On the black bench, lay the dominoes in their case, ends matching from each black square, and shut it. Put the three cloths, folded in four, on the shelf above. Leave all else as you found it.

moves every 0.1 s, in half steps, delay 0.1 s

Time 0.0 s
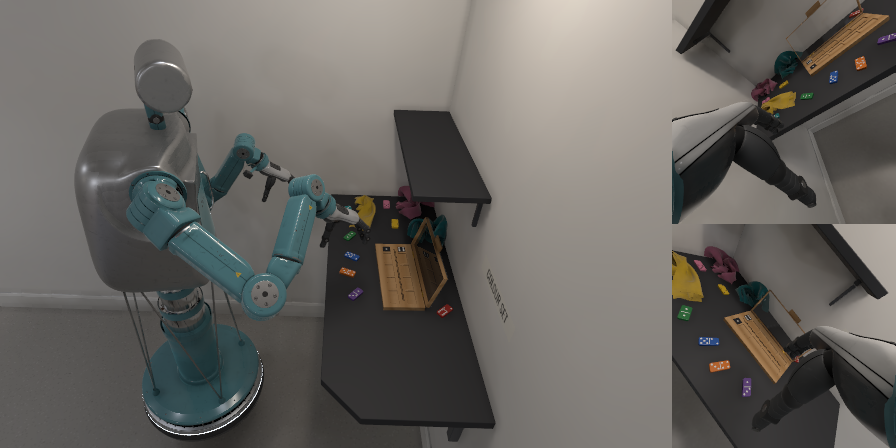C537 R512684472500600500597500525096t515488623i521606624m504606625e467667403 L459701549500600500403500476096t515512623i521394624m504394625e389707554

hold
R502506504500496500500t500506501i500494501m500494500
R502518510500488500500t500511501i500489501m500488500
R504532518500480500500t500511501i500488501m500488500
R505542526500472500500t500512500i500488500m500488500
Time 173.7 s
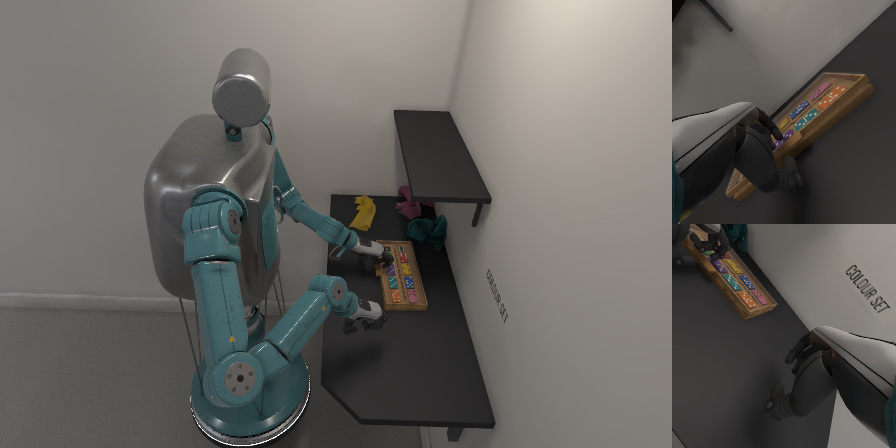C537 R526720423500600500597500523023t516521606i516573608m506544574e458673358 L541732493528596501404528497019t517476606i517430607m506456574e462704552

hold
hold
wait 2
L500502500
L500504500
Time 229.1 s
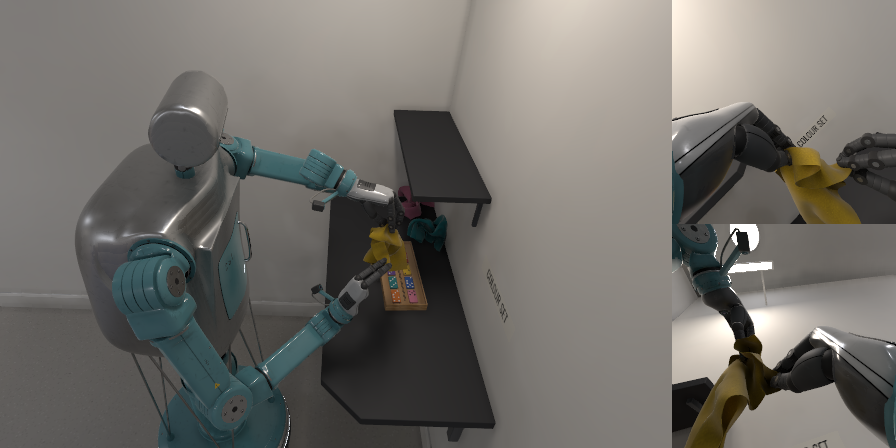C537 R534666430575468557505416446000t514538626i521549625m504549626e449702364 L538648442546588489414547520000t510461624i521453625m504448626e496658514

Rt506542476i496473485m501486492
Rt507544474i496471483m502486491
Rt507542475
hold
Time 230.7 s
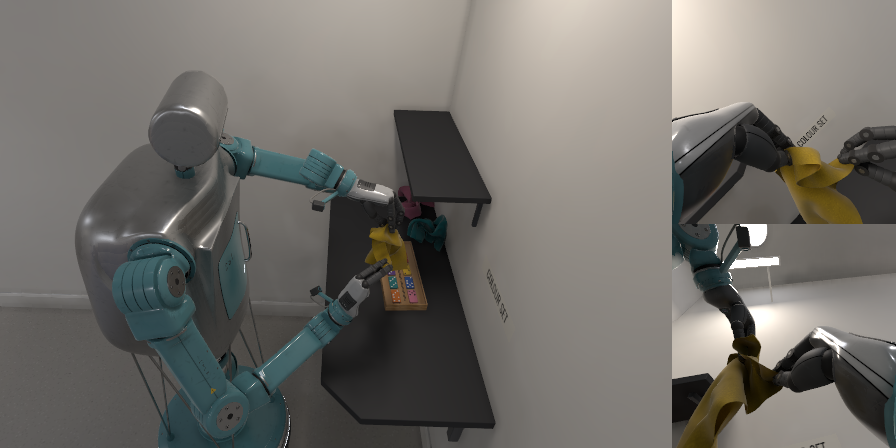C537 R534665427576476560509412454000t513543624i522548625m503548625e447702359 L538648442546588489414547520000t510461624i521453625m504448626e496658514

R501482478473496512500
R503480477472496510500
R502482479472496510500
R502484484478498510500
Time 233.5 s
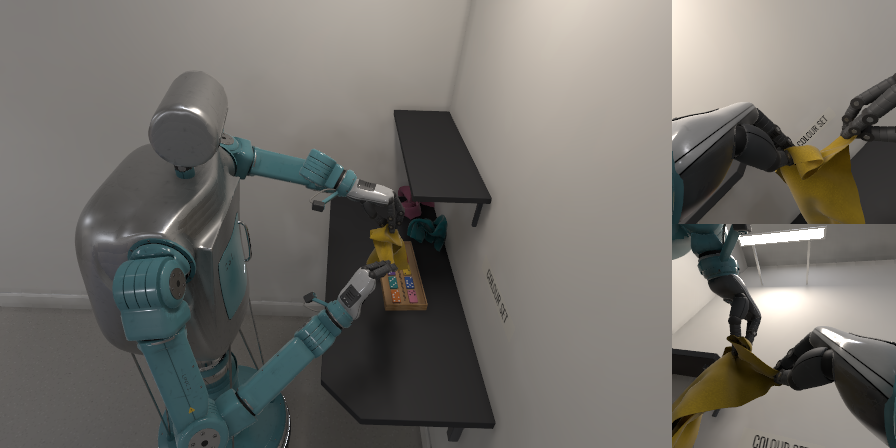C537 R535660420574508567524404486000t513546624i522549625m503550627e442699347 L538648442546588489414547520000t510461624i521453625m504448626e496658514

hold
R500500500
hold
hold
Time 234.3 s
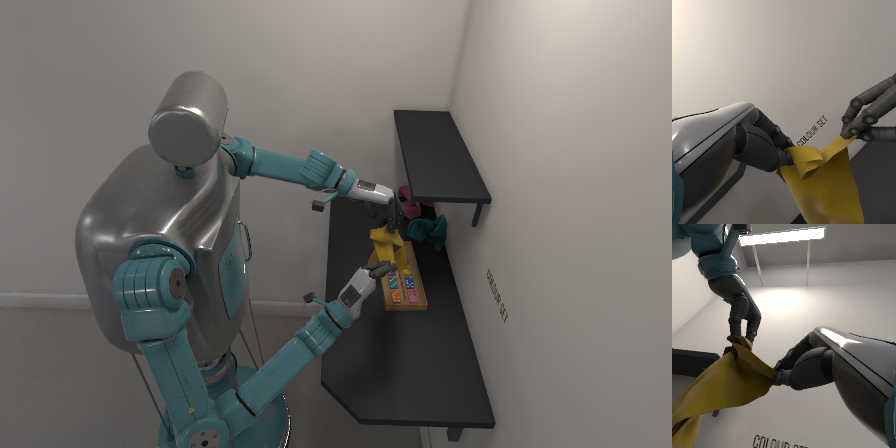C537 R535659420574508567524404486000t513545624i522549625m503550627e442699347 L538648442546588489414547520000t510461624i521453625m504448626e496658514

hold
hold
hold
hold
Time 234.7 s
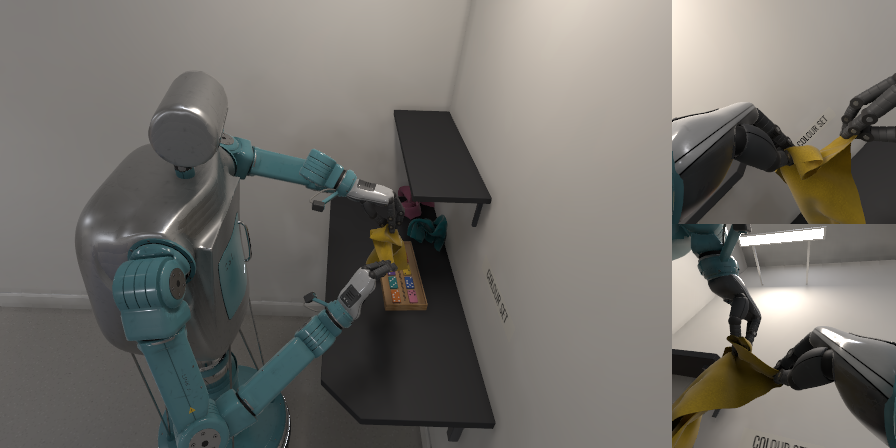C537 R535659420574508567524404486000t513545624i522549625m503550626e442699347 L538648442546588489414547520000t510461624i521453625m504448626e496658513

hold
hold
hold
hold
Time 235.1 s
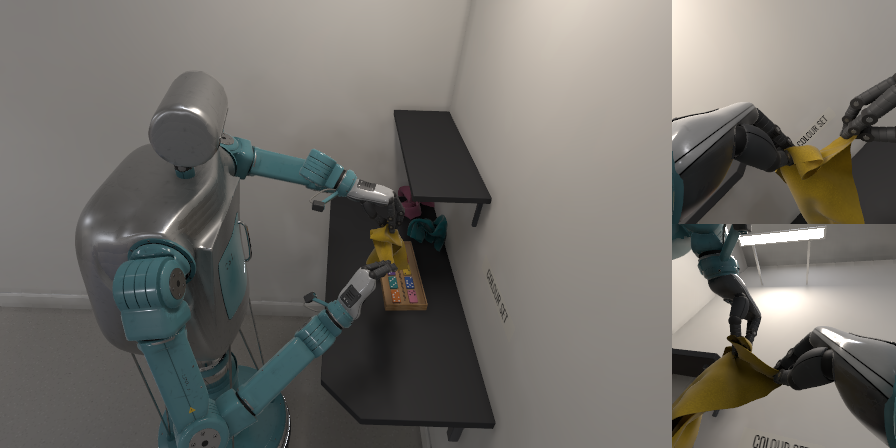C537 R535660420574508567524404486000t514545624i522549625m503549626e442699347 L538648442546588489414547520000t510461624i521453625m504448626e496658514

hold
hold
hold
hold
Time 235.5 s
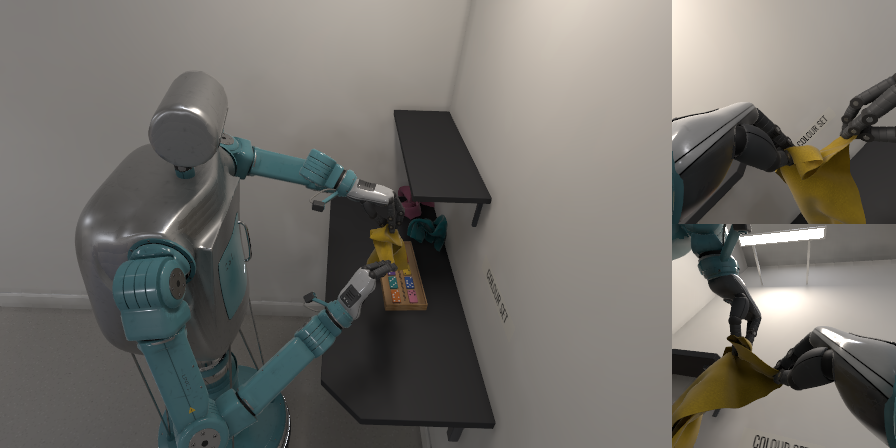C537 R535660420574508567524404486000t513545624i522549625m503550626e442699347 L538648442546588489414547520000t510461624i521453625m504448626e496658514

hold
hold
hold
hold
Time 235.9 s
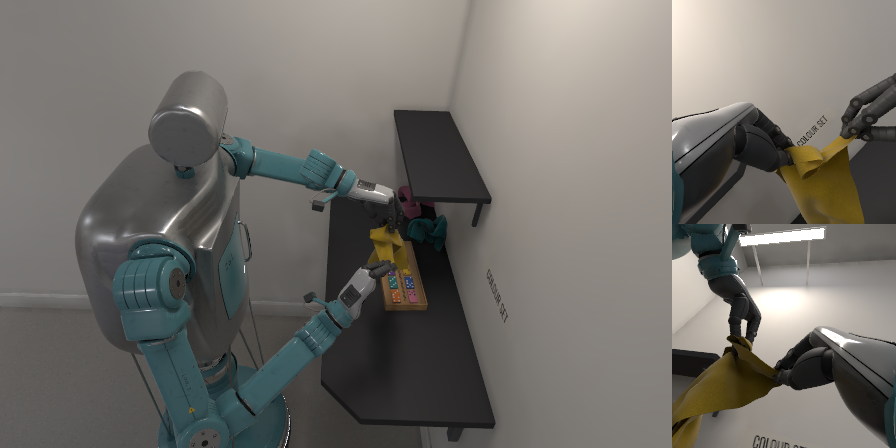C537 R535659420574508567524404486000t513546624i522549625m503550626e442699347 L538648442546588489414547520000t510461624i521453625m504448626e496658514

hold
hold
hold
hold
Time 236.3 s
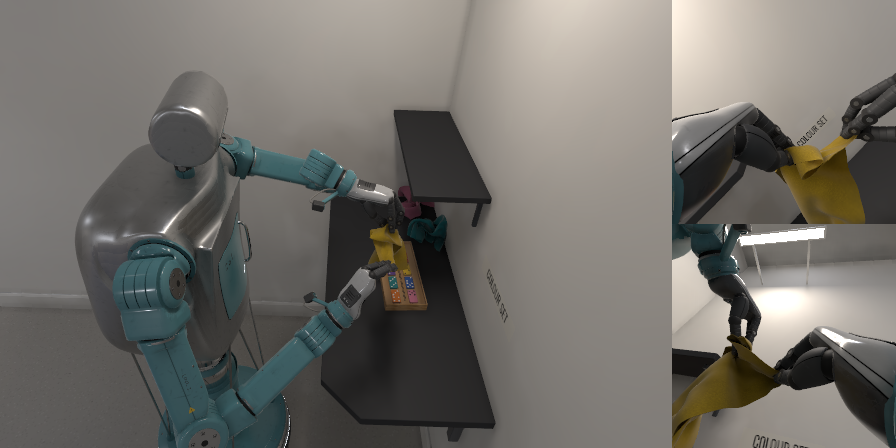C537 R535660420574508567524404486000t513546624i522549625m503550626e442699347 L538648442546588489414547520000t510461624i521453625m504448626e496658514

hold
hold
hold
hold
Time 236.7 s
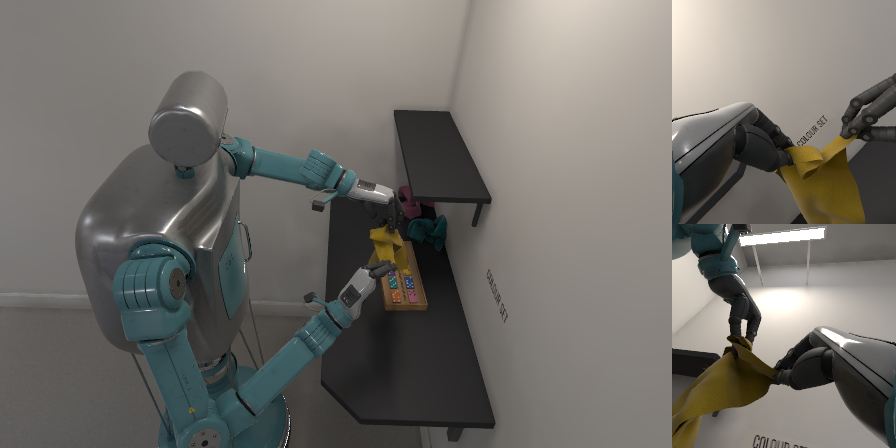C537 R535660420574508567524404486000t513545624i522549625m503550626e442699347 L538648442546588489414547520000t510461624i521453625m504448626e496658514

hold
hold
hold
hold
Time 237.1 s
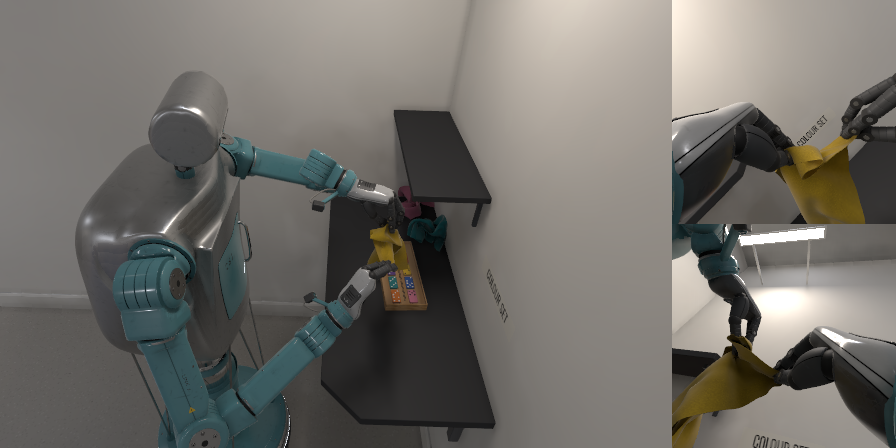C537 R535660420574508567524404486000t513546624i522549625m503550626e442699347 L538648442546588489414547520000t510461624i521453625m504448626e496658514

Lt509466483i497517490m501509494
Lt506493496i500495499m500492499
Lt505518500i500477502m500482500
Lt505525501i500475501m500478500
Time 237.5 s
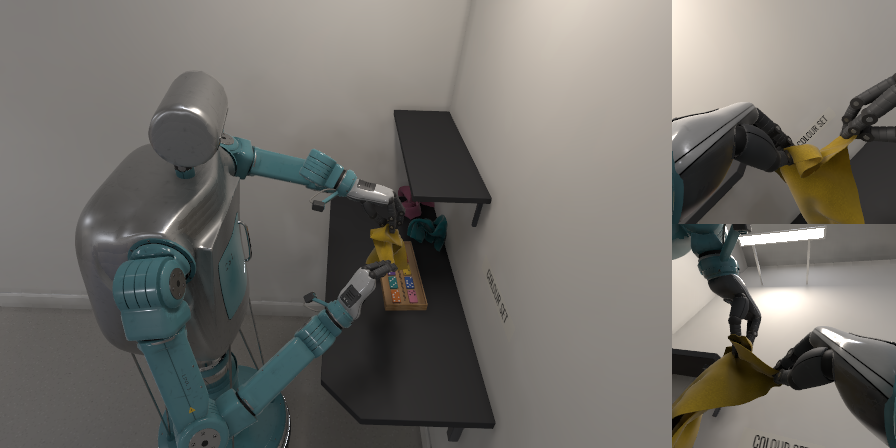C537 R535660420574508567524404486000t514545624i522549625m503550626e442699347 L538648442546588489414547520000t510460624i522452624m504446625e496658514

Lt504527501i499473500m500481500
Lt501512500i499487499m500490500
Lt500503500
Lt499499500i500501500
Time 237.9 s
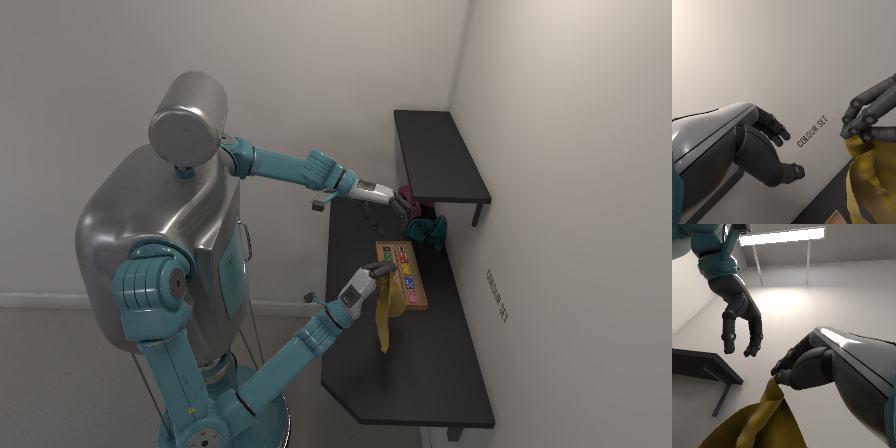C537 R535660420574508567524404486000t514545624i522549625m503550626e442699347 L538648442546588489414547520046t516485624i521423625m504423625e496658514

hold
hold
R502496499496502502500 L495500509499500498500
R504490498492502506500 L489500520500500496500
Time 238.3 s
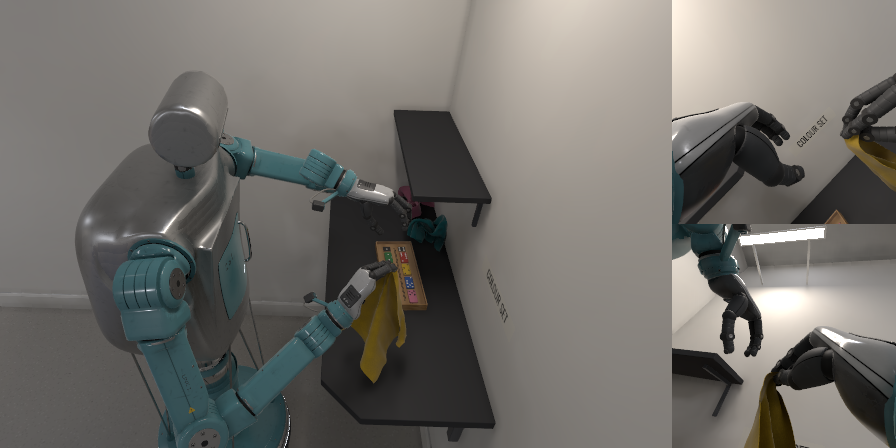C537 R535660420574508567524404486000t514545624i522549625m503550626e442699347 L538648442546588489414547520046t515484624i521423625m504423625e496658514

R501482497486502508500 L483506532499500492500
R501476493483502510500e468536624 L481514535497500488500
R505480491480504513500e488520611 L483526530493504485500
R508482490479504516500e512504571 L487540519493508485500
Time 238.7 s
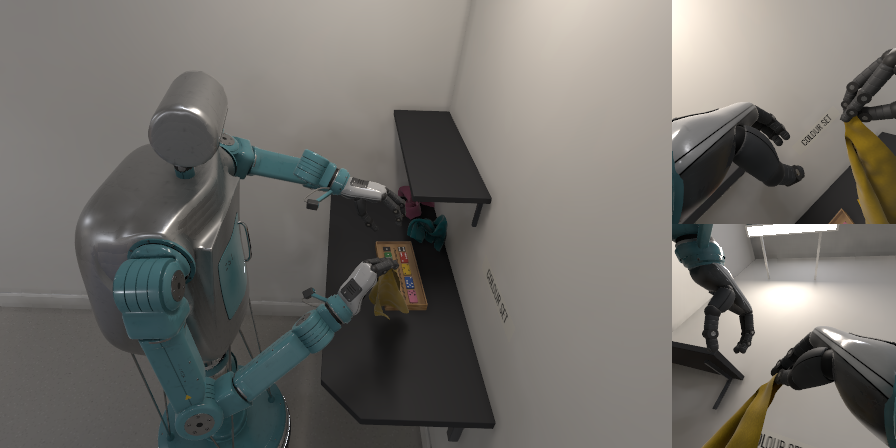C537 R535656419574518564528404494000t514545624i522550625m503550626e436705365 L535649448551585488417552520045t515484624i521424625m504423625e493661520

R508480490479504516500e527496536 L490552511494510483500
R507480490481504515500e538492511 L489556505494512483500
R506478493481504515500e544490496 L488558503493512484500
R505478491480504513500e552486483 L491558504493510484500
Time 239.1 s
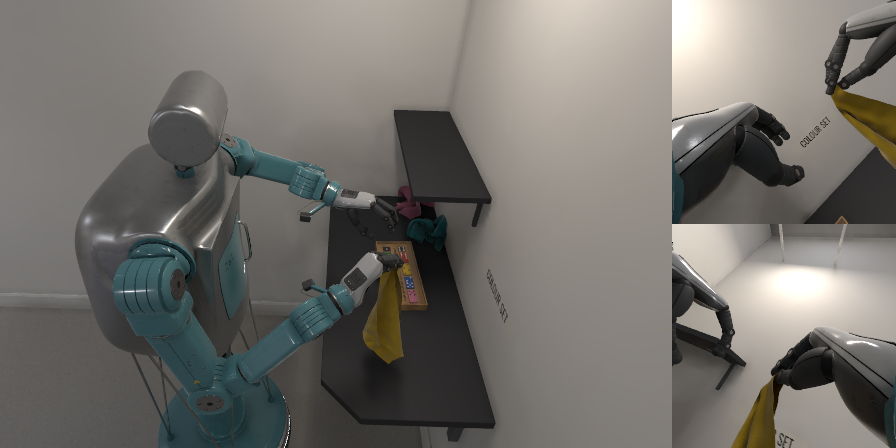C537 R537653417573536558539408508000t514545624i522550626m503550627e441705374 L533659450560578480426563523045t515484624i521424625m504423625e482670532

R507480490480504513500e556482473 L491558504494510483500
R507478492481504515500e561474464 L491560504494512483500
R506478495479504516500e564466458 L491560504493512484500
R506476493480502513500e565460455 L489558505493512484500
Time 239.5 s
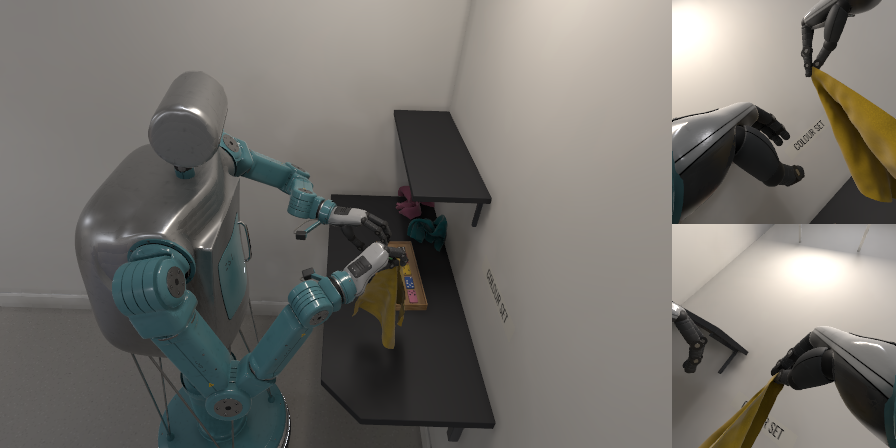C537 R538649415570552549549415519000t513546624i522550626m503551627e453701369 L531671451567568472437573525045t515484624i521424625m504423625e469678540

R507478490480502513500e565458464 L488558503492512482500
R507480492481504515500e563458478 L491558504493510484500
R505482496482504513500e552462490 L493548503493508485500
R503486497487502510500 L495536502497508488500
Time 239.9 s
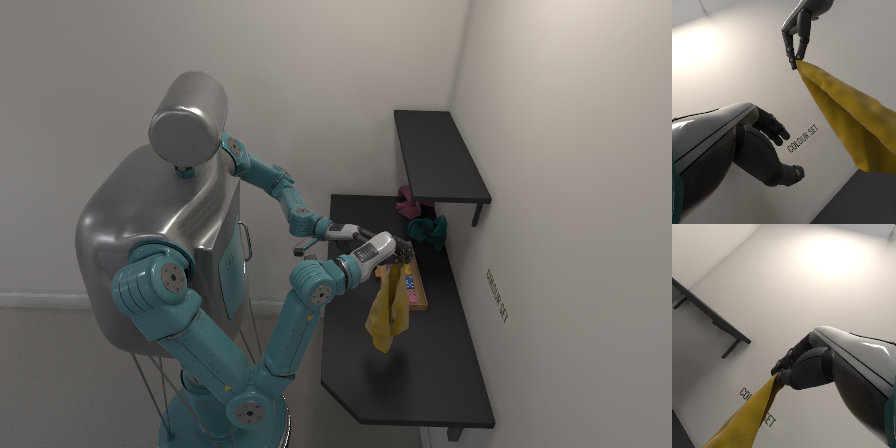C537 R539645412565565539558424530000t513546624i522550626m503551627e466693362 L529683451572558462448582526045t515484624i521424625m504423625e456683544

R501492497494500505500 L496520500
L498508501
hold
hold
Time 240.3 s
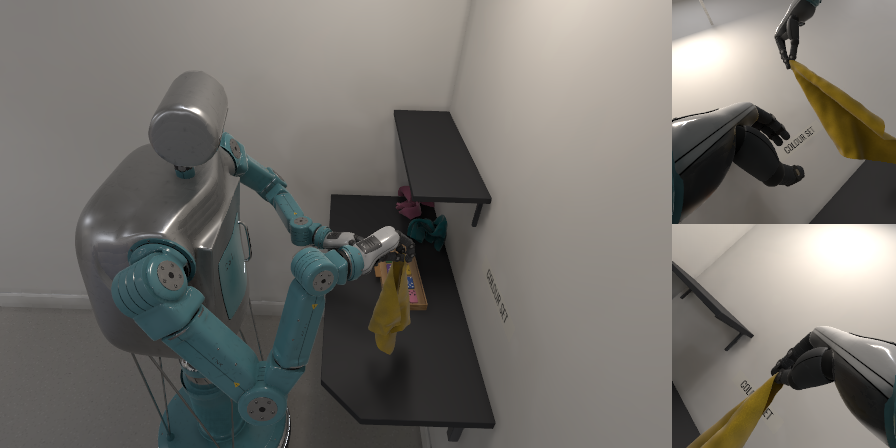C537 R540643412562571534562429534000t513546624i522550626m503551627e471689361 L528688451574553459453585526045t515484624i521424625m504423625e450686544

hold
hold
hold
hold
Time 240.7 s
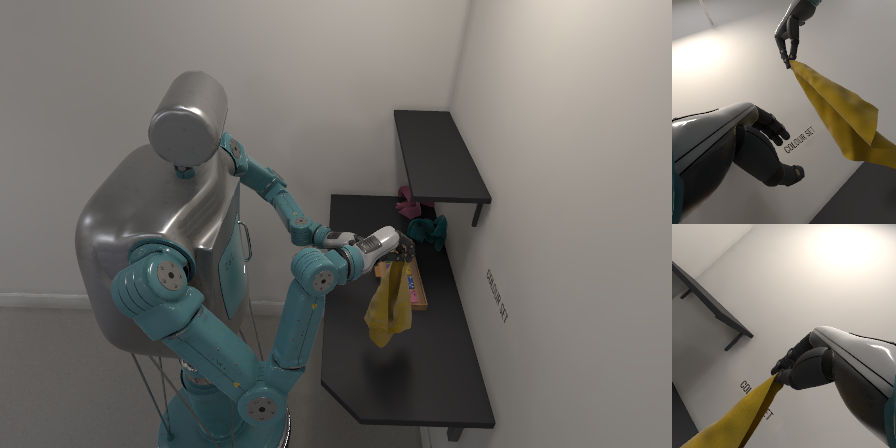C537 R540643412562571534562429534000t514546624i522550626m503551627e471689361 L528688452574554459453584526045t515484624i521424625m504423625e450686544

hold
hold
hold
hold
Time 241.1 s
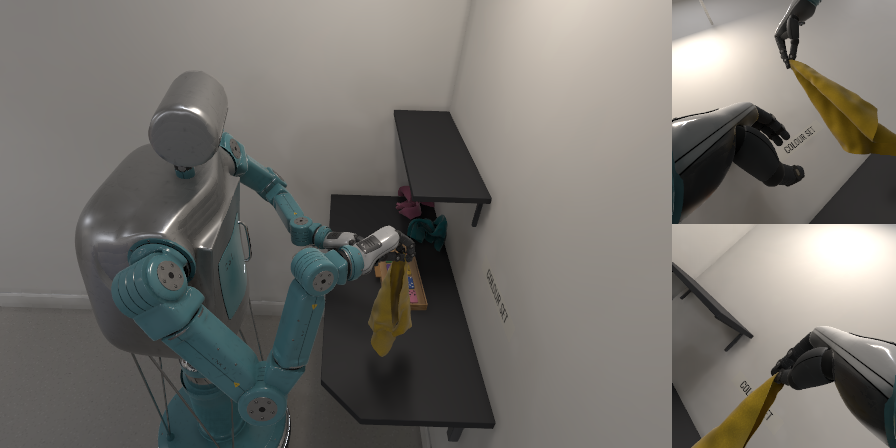C537 R540643412562571534562429534000t513546624i522550626m503551627e471689361 L528688452574554459453584526045t515484624i521424625m504423625e450686544

hold
hold
hold
hold
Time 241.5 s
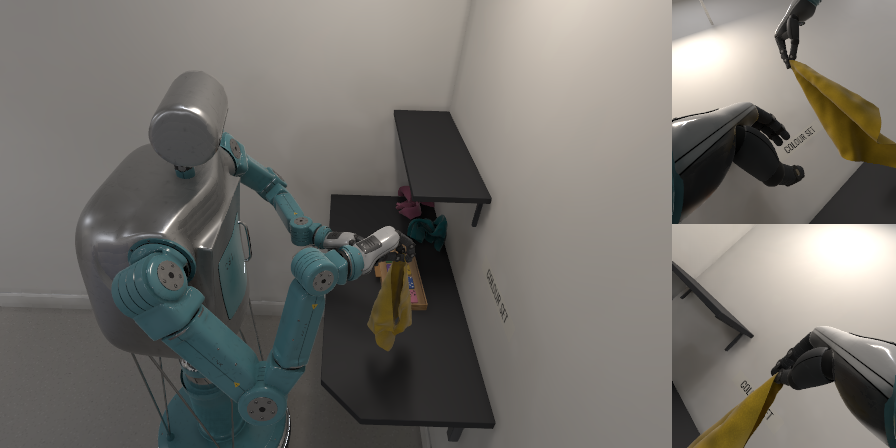C537 R540643412562571534562429534000t514546624i522550626m503551627e471689361 L528688452574554459453584526045t515484624i521424625m504423625e450686544

hold
hold
hold
hold
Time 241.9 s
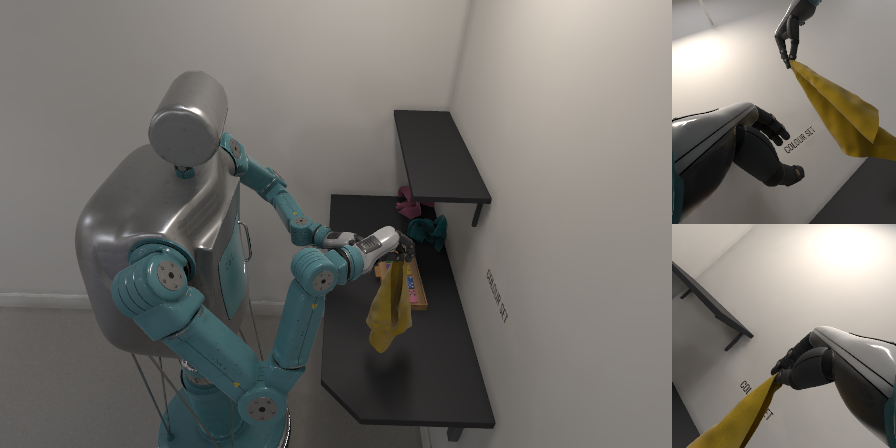C537 R540643412563570534562429534000t514546624i522550626m503551627e471689361 L528688452574554459453584526045t515484624i521424625m504423625e451686544

hold
R502500499
hold
hold
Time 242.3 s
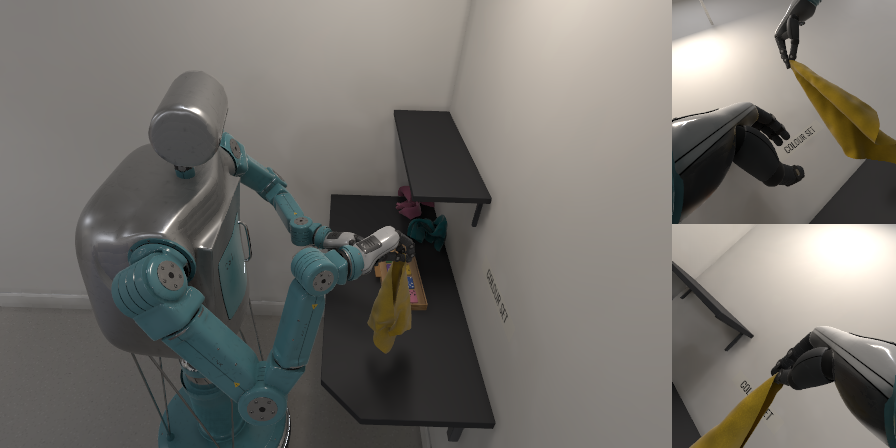C537 R540643412562570534562429534000t514546624i522550626m503550626e471689361 L528688452574554459453584526045t515484624i521424625m504423625e450686544

hold
hold
hold
hold
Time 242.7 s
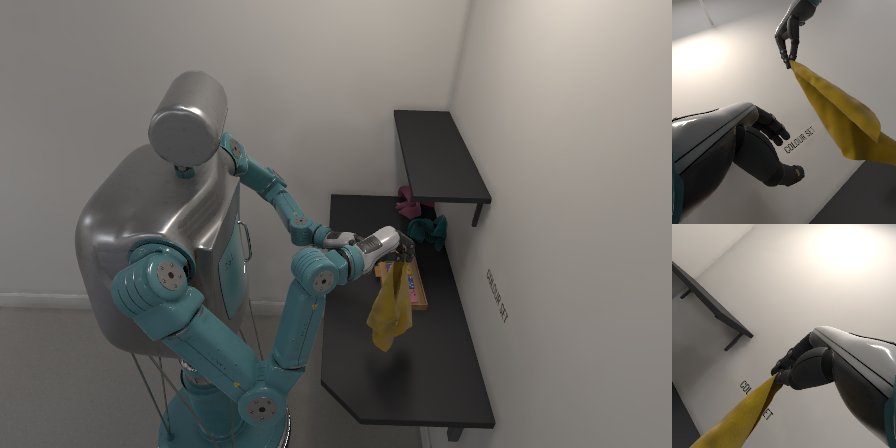C537 R540643412562571534562429534000t514545624i522550626m503550626e471689361 L528688452574554459453584526045t515484624i521424625m504423625e450686544

hold
R503504503
hold
hold
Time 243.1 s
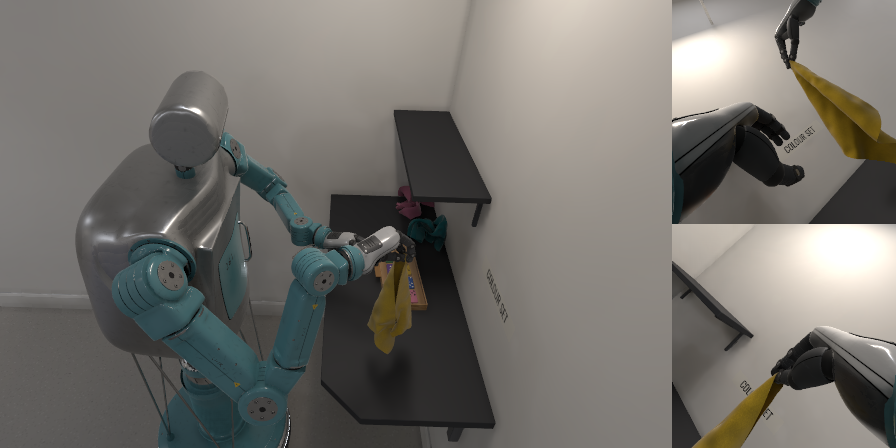C537 R540643412562571534562429534000t514546624i522550626m503550626e471689361 L528688452574554459453584526045t515484624i521424625m504423625e450686544

hold
hold
hold
hold
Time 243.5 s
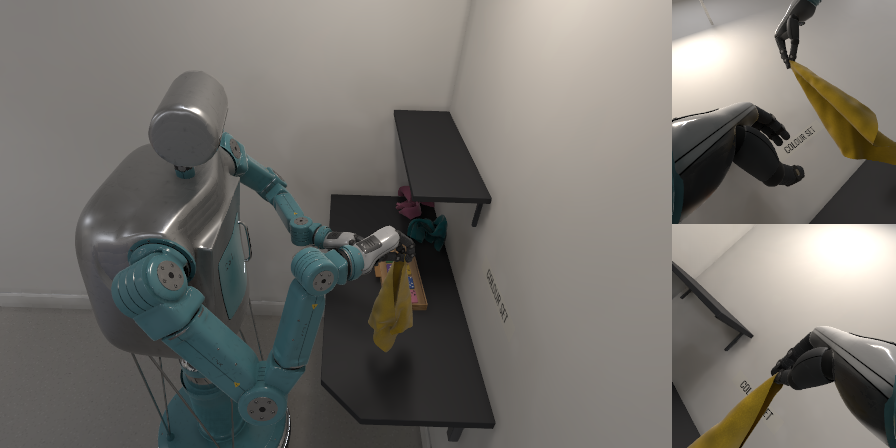C537 R540643412562570534562429534000t514546624i522550626m503551626e471689361 L528688452574554459453584526045t515484624i521424625m504423625e451686544

hold
hold
hold
hold
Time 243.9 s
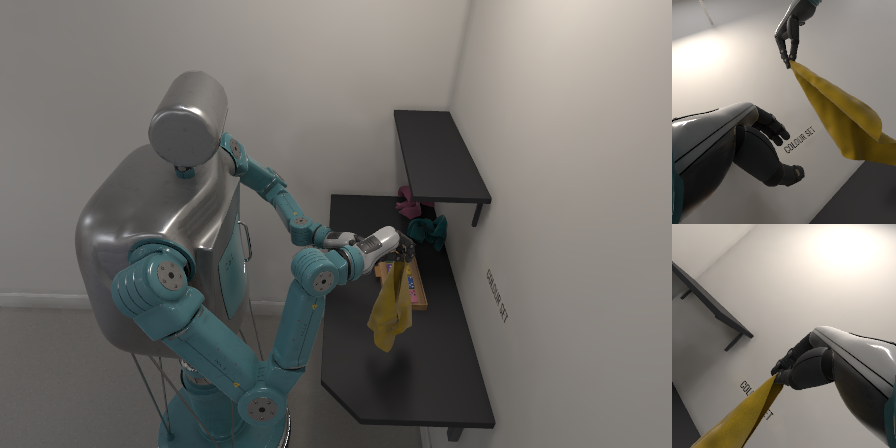C537 R540643412562570534562429534000t514546624i522550626m503550626e471689361 L528688452574554459453584526045t515484624i521424625m504423625e451686544

hold
hold
hold
hold
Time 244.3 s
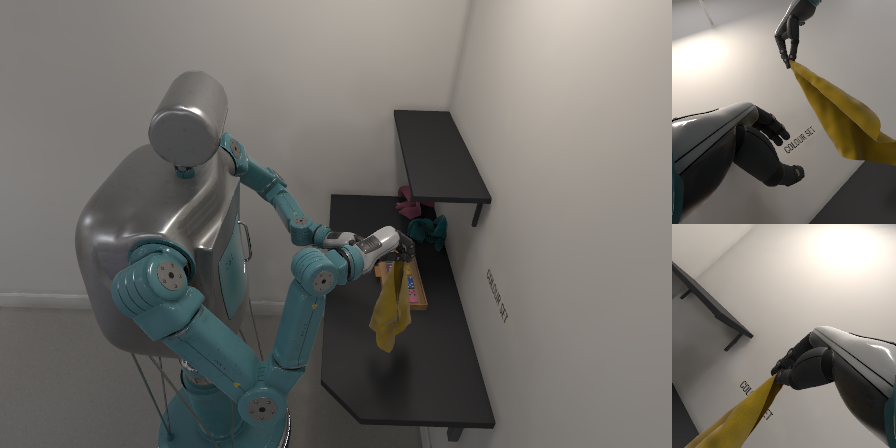C537 R540643412562570534562429534000t514546624i522550626m503551626e471689361 L528688451574554459453584526045t515484624i521424625m504423625e451686544

hold
hold
hold
hold
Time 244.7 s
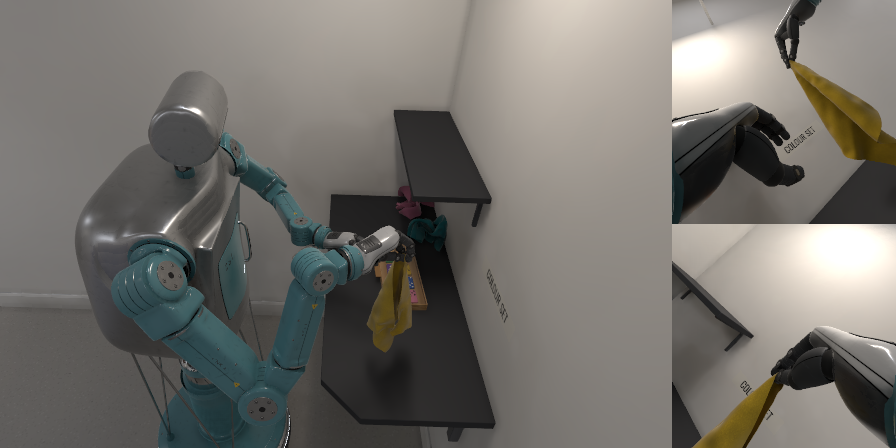C537 R540643412562571534562429534000t513546624i522550626m503550626e471689361 L528688452574554459453584526045t515484624i521424625m504423625e450686544

hold
hold
hold
hold
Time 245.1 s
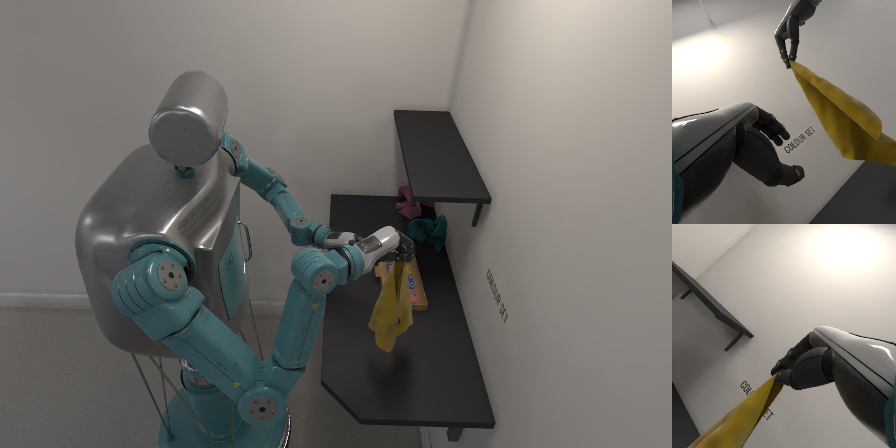C537 R540643412562571534562429534000t514546624i522550626m503550626e471689361 L528688452574554459453584526045t515484624i521424625m504423625e451686544

hold
hold
hold
hold
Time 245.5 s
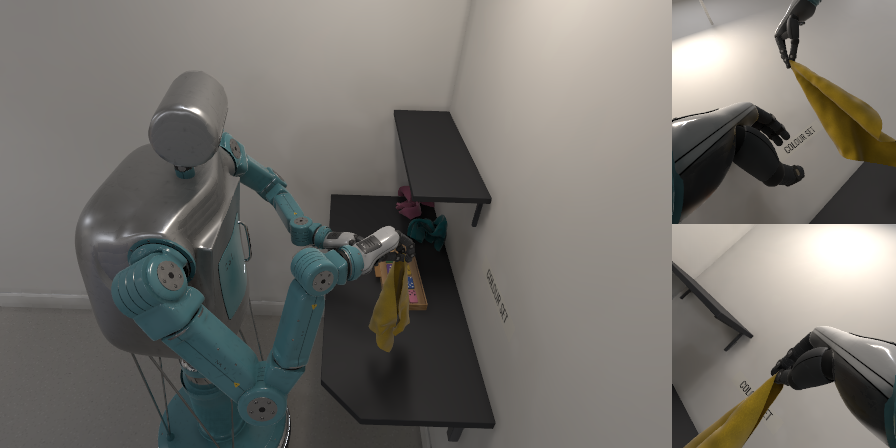C537 R540643412562570534562429534000t514546624i522550626m503550626e471689361 L528688451574554459453584526045t515484624i521424625m504423625e451686544

hold
hold
hold
hold
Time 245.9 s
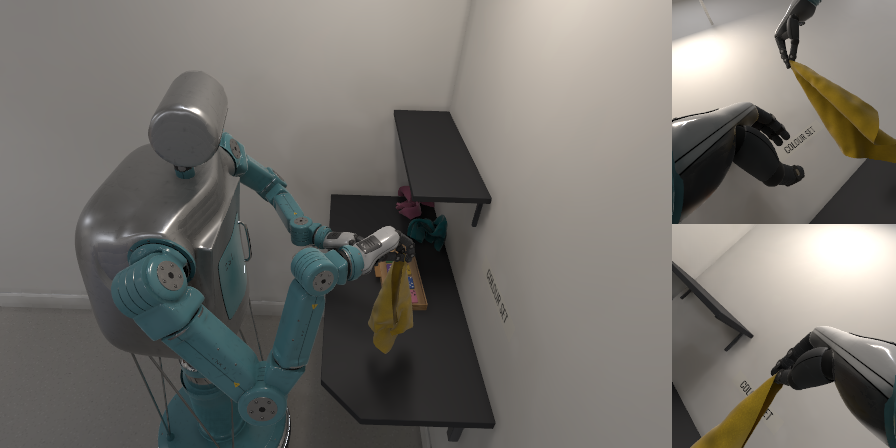C537 R540643412562570534562429534000t514546624i522550626m503550626e471689361 L528688452574553459453584526045t515484624i521424625m504423625e450686544

hold
hold
hold
hold
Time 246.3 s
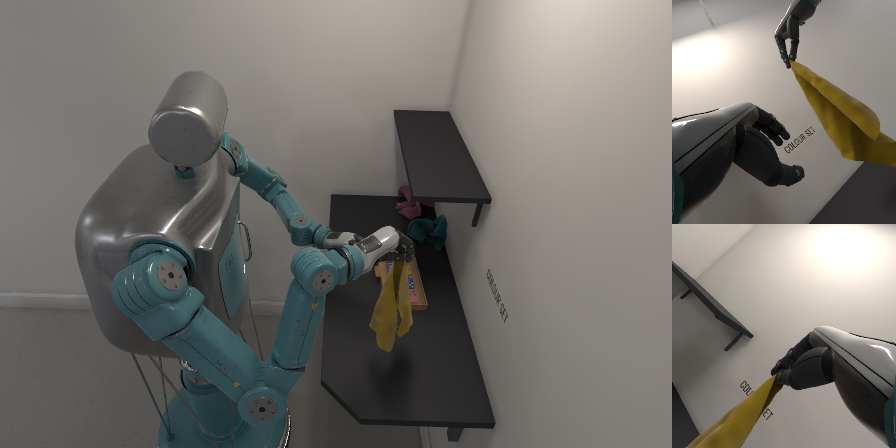C537 R540643412562570534562429534000t513546624i522550625m503550626e471689361 L528688452574553459453584526045t515484624i521424625m504423625e450686544

hold
hold
hold
hold
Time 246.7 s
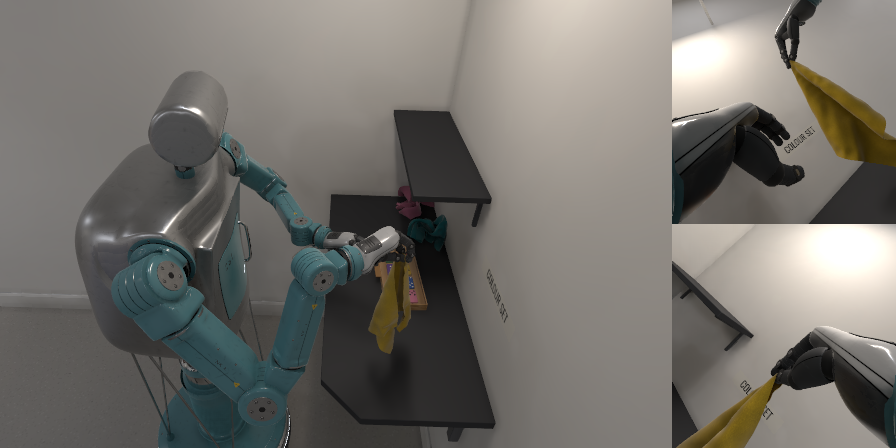C537 R540643412562570534562429534000t513546624i522550625m503551627e471689361 L528688451574554459453584526045t515484624i521424625m504423625e451686544

hold
hold
hold
hold
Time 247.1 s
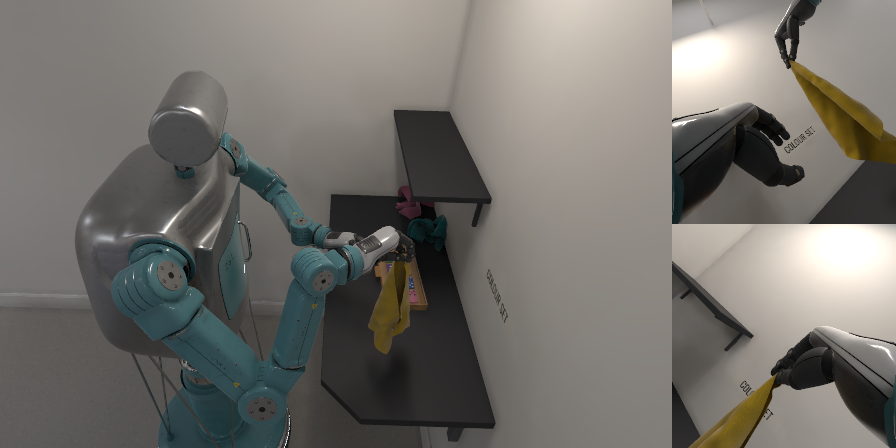C537 R540643412562570534562429534000t514546624i522550625m503551627e471689361 L528688452574553459453584526045t515484624i521424625m504423625e450686544

hold
hold
hold
hold
